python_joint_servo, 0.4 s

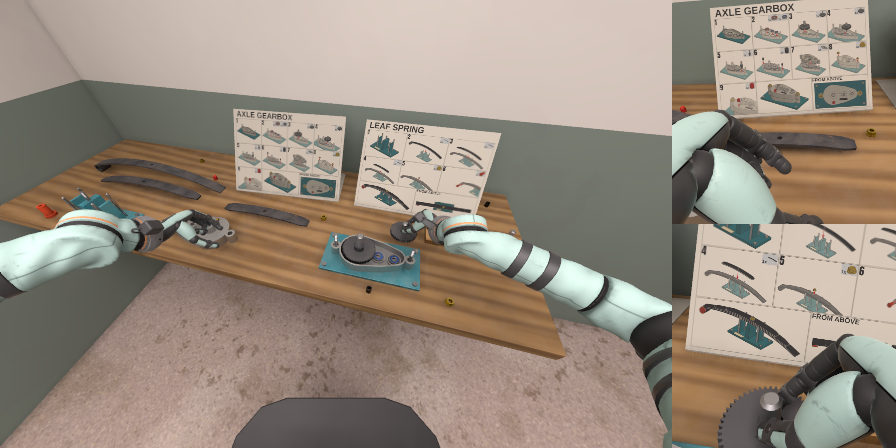R joints 42 58 -47 109 44 -64 125, 558 -194 117, 30 54 -79, 87 -49 0, 3, tips 11 28 104, 13 49 106, 6 38 52. L joints 23 88 -28 122 76 -35 83, 466 273 191, 12 -63 -77, -98 -18 0, 25, tips 13 -13 104, 13 -65 106, 5 -36 62. Torso joints 281. Base. Head 0 41. Camera 123 0 590, 69 0 -73, 0 -100 0
right.servo_j([0.732, 1.009, -0.813, 1.908, 0.765, -1.119, 2.174])
right.gripper.move(0.003)
right.move_thumb(0.011, 0.028, 0.104)
right.move_index(0.013, 0.049, 0.106)
right.move_middle(0.006, 0.038, 0.052)
left.servo_j([0.397, 1.535, -0.486, 2.130, 1.326, -0.612, 1.449])
left.gripper.move(0.025)
left.move_thumb(0.013, -0.013, 0.104)
left.move_index(0.013, -0.065, 0.106)
left.move_middle(0.005, -0.036, 0.062)
torso.move(0.281)
base.move(0.000, 0.000, 0.000)
head.move(0.001, 0.722)

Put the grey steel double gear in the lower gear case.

right.servo_j([0.716, 0.892, -0.861, 1.986, 0.685, -1.219, 2.236])
right.gripper.move(0.000)
right.move_thumb(0.017, 0.056, 0.091)
right.move_index(0.018, 0.021, 0.090)
right.move_middle(0.006, 0.038, 0.053)
left.servo_j([0.397, 1.537, -0.485, 2.132, 1.327, -0.611, 1.451])
left.move_thumb(0.013, -0.014, 0.104)
left.move_middle(0.005, -0.037, 0.062)
